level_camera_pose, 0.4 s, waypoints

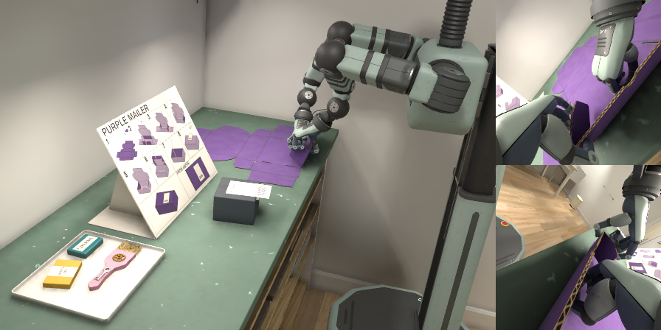R 236 700 1682, -1 100 -1, -23 -1 -97, 0, tips 14 34 89, 17 41 90, 5 38 53, -8 36 47. L 223 651 1572, 1 100 1, 96 0 -27, 30, tips 13 -10 91, 13 -69 91, 5 -37 62, -9 -34 56. Base. Camera 699, 3 41 91, 100 -7 0
R559675671499600499477499403000t500500500i500500500m500500500r500500500 L556663643501600501596500473030t500500500i500500500m500500500r500500500 B500500500

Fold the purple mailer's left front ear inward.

R558676671500600500477500403000t504520486i504482486 L550658632500600500594500466030r500501499
